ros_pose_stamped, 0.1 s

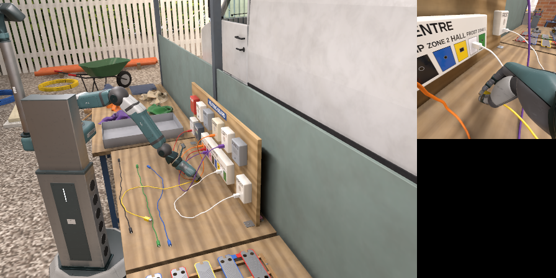R -69 -714 52, 40 -46 -79, -81 -58 -7, 3, tips 12 35 124, 16 61 126, 6 45 63. Base. Camera -1619 -940 964, 91 10 -40, 9 -100 -4
pose: {position: {x: -0.0688, y: -0.7136, z: 0.0525}, orientation: {x: 0.838, y: -0.440, z: 0.300, w: 0.118}}
gripper: {position: 0.0027}
thumb: {thumb_x: 0.0122, thumb_y: 0.0353, thumb_z: 0.1239}
index: {index_x: 0.0156, index_y: 0.0605, index_z: 0.1257}
middle: {middle_x: 0.0065, middle_y: 0.0454, middle_z: 0.0631}
base: {forward: 0.0000, left: 0.0000, turn_left: 0.000}

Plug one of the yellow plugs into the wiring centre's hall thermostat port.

pose: {position: {x: -0.0660, y: -0.7116, z: 0.0300}, orientation: {x: 0.804, y: -0.477, z: 0.336, w: 0.112}}
gripper: {position: 0.0000}
thumb: {thumb_x: 0.0134, thumb_y: 0.0432, thumb_z: 0.1218}
index: {index_x: 0.0167, index_y: 0.0525, index_z: 0.1235}
middle: {middle_x: 0.0065, middle_y: 0.0455, middle_z: 0.0631}
